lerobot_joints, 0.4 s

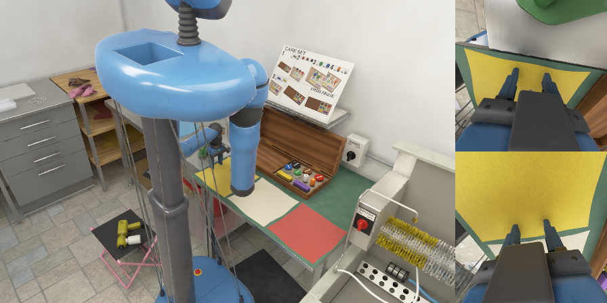R joints -48 3 90 0 -93 -42, 335 63 879, 0 0 -100, 100 0 0, 50. L joints 10 -15 108 0 -94 80, 338 261 880, 0 0 -100, 100 0 0, 50. Torso joints 816. Base. Camera -586 -886 1949, 55 62 -56, 75 -66 0
{"right_j1.pos": -47.6, "right_j2.pos": 3.4, "right_j3.pos": 90.0, "right_j4.pos": -0.1, "right_j5.pos": -93.5, "right_j6.pos": -42.4, "right_grip.pos": 53, "left_j1.pos": 9.9, "left_j2.pos": -14.8, "left_j3.pos": 108.4, "left_j4.pos": 0.0, "left_j5.pos": -93.6, "left_j6.pos": 80.3, "left_grip.pos": 54, "t1.pos": 816.5, "forward.pos": 0.0, "left.pos": 0.0, "turn_left.pos": 0.0}

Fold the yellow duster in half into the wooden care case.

{"right_j1.pos": -47.6, "right_j2.pos": 3.4, "right_j3.pos": 90.0, "right_j4.pos": -0.1, "right_j5.pos": -93.5, "right_j6.pos": -42.4, "right_grip.pos": 53, "left_j1.pos": 10.1, "left_j2.pos": -15.0, "left_j3.pos": 108.8, "left_j4.pos": 0.0, "left_j5.pos": -93.8, "left_j6.pos": 80.1, "left_grip.pos": 54, "t1.pos": 816.5, "forward.pos": -0.1, "left.pos": -0.1, "turn_left.pos": 0.0}
